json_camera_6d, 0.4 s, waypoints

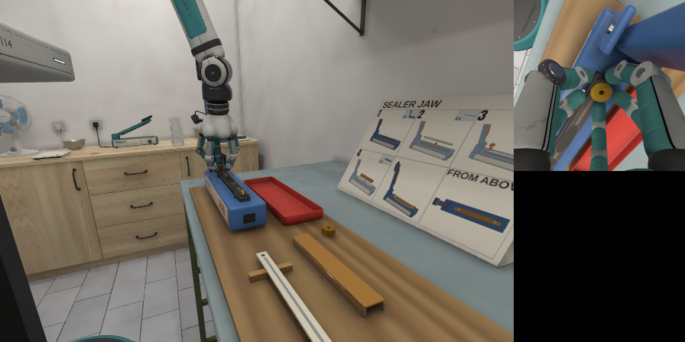R -108 -20 730, -3 91 41, 100 5 -3, 34, tips 0 -25 147, 23 -8 146, 14 20 147, -15 20 146, -24 -8 147. Camera 266, -4 -97 -25
{"arm": {"position": [-0.108, -0.020, 0.730], "rotation": [0.045, -0.410, 0.911, 0.999, 0.045, -0.029], "gripper": 0.034, "thumb": [0.000, -0.025, 0.147], "index": [0.023, -0.008, 0.146], "middle": [0.014, 0.020, 0.147], "ring": [-0.015, 0.020, 0.146], "little": [-0.024, -0.008, 0.147]}}

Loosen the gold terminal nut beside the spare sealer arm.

{"arm": {"position": [-0.108, -0.018, 0.732], "rotation": [0.043, -0.371, 0.928, 0.999, 0.027, -0.035], "gripper": 0.021, "thumb": [0.000, -0.018, 0.147], "index": [0.018, -0.006, 0.147], "middle": [0.010, 0.014, 0.147], "ring": [-0.011, 0.015, 0.146], "little": [-0.016, -0.005, 0.146]}}
